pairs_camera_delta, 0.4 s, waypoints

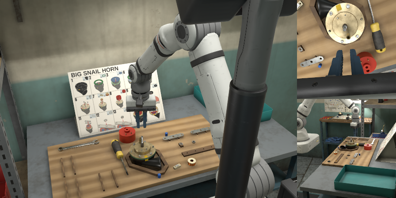R -28 100 1213, 1 88 48, -100 4 -5, 14. Base. Camera 1704, -1 -87 -50

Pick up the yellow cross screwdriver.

position x=-19 y=+6 z=+8 rotation rx=-0.5 ry=-31.8 rz=-17.5 grip=+36
